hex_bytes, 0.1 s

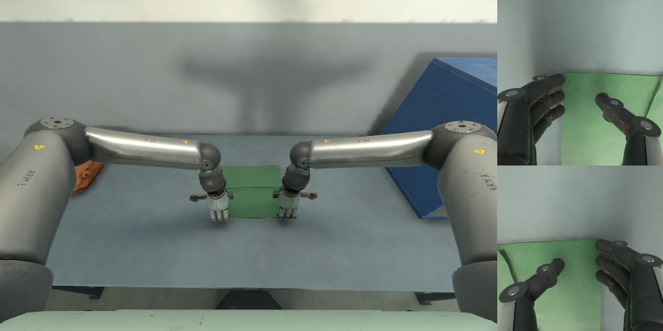R 143 644 343, -1 100 8, 1 8 -100, 38, tips 0 -29 145, 23 27 147, 0 27 147, -23 27 147. L -106 642 335, 1 100 8, -3 -8 100, 38, tips 0 29 145, 23 -27 147, 0 -27 147, -23 -27 147. Base. Head 0 48. Camera 680, 0 75 67, 100 0 0

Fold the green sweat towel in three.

8038188187D8800803B2C8008008008008008008008008008008008008067F0813824800807B2F800800800800800800800800800800800800800800800800800
